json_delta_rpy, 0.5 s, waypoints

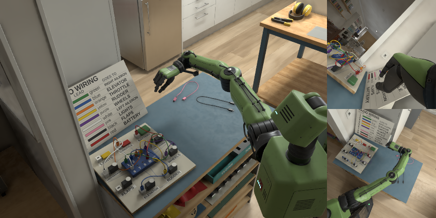R 413 -633 1043, 59 28 -75, 58 51 64, 8, tips 15 31 124, 15 64 126, 7 43 74, -10 40 66. Base. Camera 469 539 1941, -5 -75 -66, -99 10 -4

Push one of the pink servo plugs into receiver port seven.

{"arm": {"position": {"x": -41.8, "y": -49.8, "z": -44.3}, "rotation": {"roll": 13.3, "pitch": 23.4, "yaw": -17.8}, "thumb": {"thumb_x": -0.6, "thumb_y": -0.9, "thumb_z": 0.1}, "index": {"index_x": -0.1, "index_y": -0.1, "index_z": 0.0}, "middle": {"middle_x": 0.0, "middle_y": 0.1, "middle_z": -0.2}, "ring": {"ring_x": 0.0, "ring_y": 0.0, "ring_z": 0.1}}}
